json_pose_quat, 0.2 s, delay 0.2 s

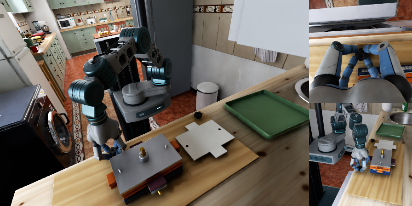R 386 -215 30, 0 0 -100, 76 65 0, 28, tips 0 -23 157, 24 0 157, 0 24 157, -24 0 157. Base. Camera 799 -184 484, -76 31 -58, 45 89 -11
{"arm": {"position": [0.386, -0.215, 0.030], "rotation": [0.001, 0.417, 0.909, 0.000], "gripper": 0.028, "thumb": [0.000, -0.023, 0.157], "index": [0.024, 0.000, 0.157], "middle": [0.000, 0.024, 0.157], "ring": [-0.024, 0.000, 0.157]}, "base": [0.000, 0.000, 0.000]}

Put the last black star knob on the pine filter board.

{"arm": {"position": [0.386, -0.215, 0.033], "rotation": [0.001, 0.421, 0.907, 0.000], "gripper": 0.032, "thumb": [0.000, -0.026, 0.157], "index": [0.027, 0.000, 0.157], "middle": [0.000, 0.028, 0.157], "ring": [-0.027, 0.000, 0.157]}}
